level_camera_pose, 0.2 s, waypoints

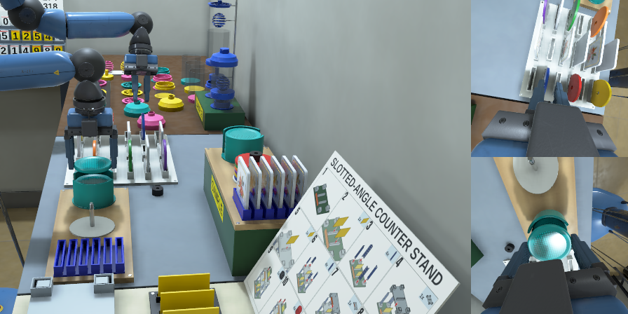R -297 532 1281, 1 100 1, -99 2 -16, 83. L -248 499 1708, 8 86 -51, -98 -4 -22, 22. Base. Camera 630, 2 37 93, 100 -5 0
R426633570501600501401502484083 L438625677508586449402496478022 B500500500

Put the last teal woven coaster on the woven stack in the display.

R425635570500600500401500485074 L438628680510587451402500481022
